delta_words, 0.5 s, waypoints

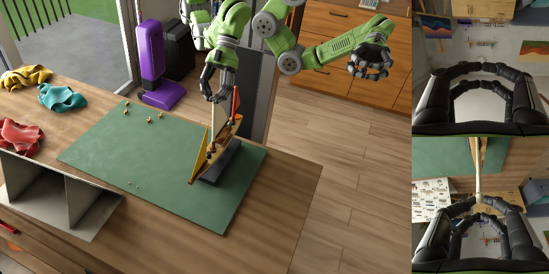R 26 596 795, -25 78 -57, 89 -5 -45, 7, tips 18 -12 146, 18 11 146, -18 5 145, -18 -5 145. L 446 495 782, -45 8 -89, 89 1 -45, 0, tips 18 8 130, 18 -5 130, -18 -7 130, -18 6 130. Base. Camera 935, 1 69 72, 100 -1 0

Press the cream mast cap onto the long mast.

R up 1 near 1 tipaway 0 close 7t501518491i499475487m500478487r500523486 L near 1 tipaway 0 open 1t500498499i500502499m500501499r500498499 B500500500
